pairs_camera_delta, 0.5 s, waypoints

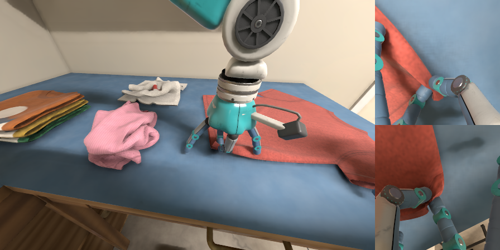R 386 110 196, 0 80 60, -4 60 -80, 0, tips 0 -18 122, 85 0 118, 0 -5 122, -75 0 122. L 75 54 275, 0 80 60, -4 60 -80, 0, tips 0 -4 119, 75 0 122, 0 -17 120, -76 0 122. Base. Head 9 37. Camera 231, 0 -80 -61

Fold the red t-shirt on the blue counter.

R: position x=-8 y=+31 z=-41 rotation rx=+0.1 ry=+0.1 rz=+0.1 thumb thumb_x=+0 thumb_y=+24 thumb_z=-15 index index_x=+0 index_y=+0 index_z=+0 middle middle_x=+0 middle_y=-33 middle_z=-34 ring ring_x=+0 ring_y=+0 ring_z=+0 | L: position x=-8 y=+30 z=-40 rotation rx=+0.0 ry=+0.0 rz=+0.2 thumb thumb_x=+0 thumb_y=-18 thumb_z=-16 index index_x=+0 index_y=+0 index_z=+0 middle middle_x=+0 middle_y=+29 middle_z=-20 ring ring_x=+0 ring_y=+0 ring_z=+0 | head pan=+0.0 tilt=-0.5
